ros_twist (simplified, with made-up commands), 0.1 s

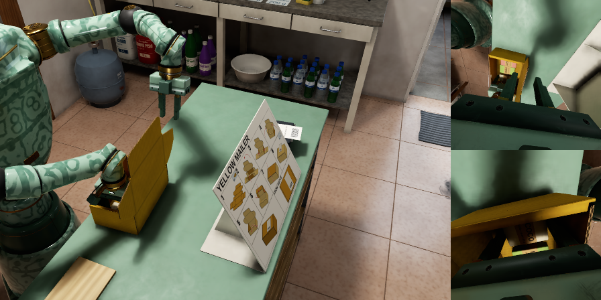R 502 -24 18, 0 0 -100, -99 -13 0, 87. L 553 212 240, 4 -24 -97, 99 13 0, 34. Base. Camera 1102 -639 950, -30 70 -65, 92 40 1

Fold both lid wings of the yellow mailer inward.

right_twist: {linear: {x: 0.001, y: -0.004, z: 0.011}, angular: {x: 0.00, y: 0.00, z: 0.00}}
right_gripper: {position: 0.087}
left_twist: {linear: {x: 0.000, y: 0.000, z: 0.000}, angular: {x: 0.00, y: 0.00, z: 0.00}}
left_gripper: {position: 0.034}
cmd_vel: {linear: {x: 0.000, y: 0.000}, angular: {z: 0.00}}
